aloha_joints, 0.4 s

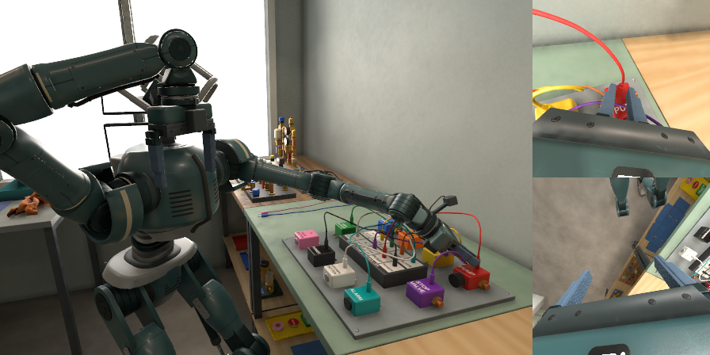R joints 156 45 -110 107 -38 105 -119, 300 -189 367, 0 0 -100, 0 100 0, 110. L joints 72 30 -66 60 27 -58 -124, 752 309 79, 76 26 -59, 33 -94 1, 20. Torso joints 294. Base. Camera 750 -601 519, -54 80 -27, 83 55 -3
[1.248, 0.528, -1.157, 1.049, 0.476, -1.008, -2.156, 0.18, 2.730, 0.777, -1.917, 1.860, -0.663, 1.835, -2.079, 1.00, 0.294, 0.000, 0.000, 0.000]

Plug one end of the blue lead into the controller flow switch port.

[1.337, 0.611, -1.094, 1.259, 0.594, -1.225, -2.186, 0.18, 2.729, 0.778, -1.917, 1.861, -0.663, 1.835, -2.079, 1.00, 0.294, 0.000, 0.000, 0.000]
